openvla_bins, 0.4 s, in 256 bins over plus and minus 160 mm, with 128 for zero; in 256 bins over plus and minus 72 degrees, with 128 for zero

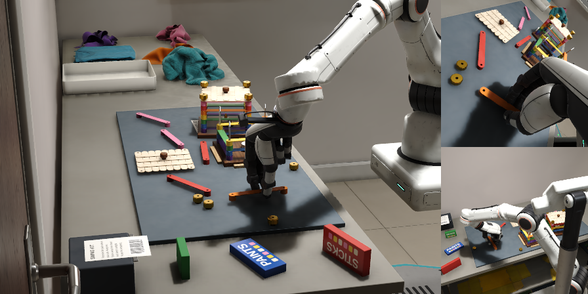R 96 88 1642, 2 94 34, -32 -32 89, 12, tips 21 49 176, 34 83 178, 9 82 178, -14 58 82, -31 58 74. Base. Camera 711, 0 -93 -36

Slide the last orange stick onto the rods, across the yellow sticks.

126 121 131 128 124 127 0 128 128 128 128 128 128 128 128 128 128 129 128 128 129 127 128 128 128
